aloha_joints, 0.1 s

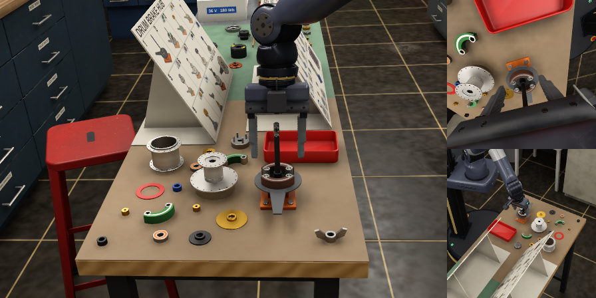R joints 44 44 81 15 62 55, 429 -289 84, 9 24 -97, -95 31 -1, 72. Torso joints 518. Camera 681 545 573, -16 -86 -48, -97 22 -7
[0.776, 0.763, 1.416, 0.267, 1.084, 0.964, 0.65, 0.518]

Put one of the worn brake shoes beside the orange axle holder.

[0.778, 0.772, 1.420, 0.270, 1.073, 0.957, 0.65, 0.518]
